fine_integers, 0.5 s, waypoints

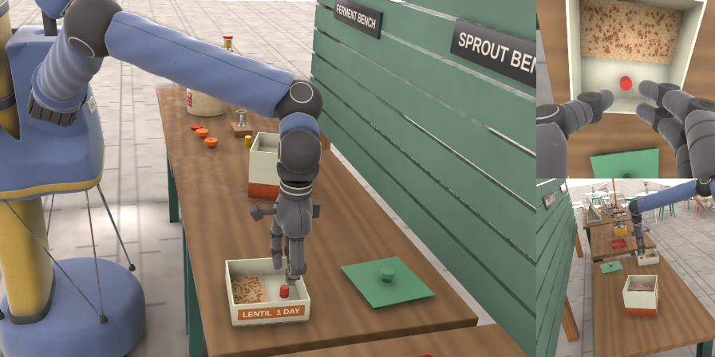R 567 -965 86, 0 8 -100, 4 100 8, 27, tips 0 -25 176, 15 24 178, -15 24 178. Base. Camera 290 -1808 706, 23 87 -43, 97 -24 4
56655,-96484,8560,583,31378,1314,2665,0,-2519,17636,1517,2387,17843,-1517,2406,17834,0,0,0

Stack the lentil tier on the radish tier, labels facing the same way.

54880,-96523,10906,-11682,29354,661,2713,0,-2522,17594,1517,2371,17848,-1517,2389,17839,2,4,0
